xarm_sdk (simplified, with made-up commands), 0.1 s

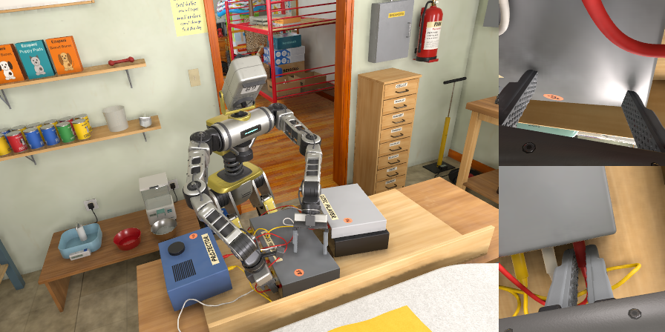R 594 -362 53, 15 34 -93, 91 -40 0, 10. L 602 -191 99, 42 -54 -73, 79 61 0, 88. Base. Camera 1179 -851 897, -70 54 -47, 65 76 -10
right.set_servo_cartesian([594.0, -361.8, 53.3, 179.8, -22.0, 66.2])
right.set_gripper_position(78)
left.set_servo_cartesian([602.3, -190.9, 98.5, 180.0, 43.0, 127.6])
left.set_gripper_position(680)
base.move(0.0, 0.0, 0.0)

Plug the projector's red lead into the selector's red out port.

right.set_servo_cartesian([594.0, -365.1, 52.3, 179.9, -22.0, 66.1])
right.set_gripper_position(187)
left.set_servo_cartesian([600.2, -188.5, 81.7, 180.2, 41.0, 127.6])
left.set_gripper_position(682)
base.move(-0.1, -0.1, 0.0)
